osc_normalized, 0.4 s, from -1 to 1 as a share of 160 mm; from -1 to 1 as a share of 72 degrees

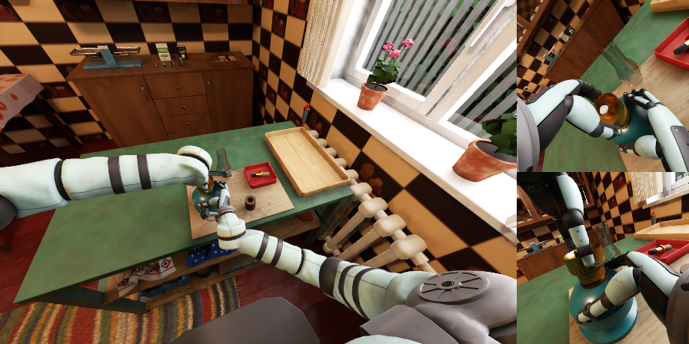R 539 -14 812, 69 61 -40, 69 -72 10, 81, tips 13 -13 102, 18 89 104, 3 93 105. L 542 -9 869, 0 0 -100, -100 -4 0, 54, tips 13 -7 105, 18 -75 105, 3 -73 105. Base. Camera 151 -38 1327, 62 -26 -74, -33 -94 5

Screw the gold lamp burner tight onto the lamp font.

[0.000, 0.000, 0.000, 0.000, 0.000, 0.000, -0.89, 0.000, 0.014, 0.000, 0.000, 0.000, 0.000, 0.000, -0.014, -0.006, -0.004, 0.004, -0.007, -0.001, 0.007, -0.651, 0.10, 0.005, -0.080, -0.013, 0.000, 0.050, 0.000, 0.003, 0.029, -0.006, 0.000, 0.000, 0.000]
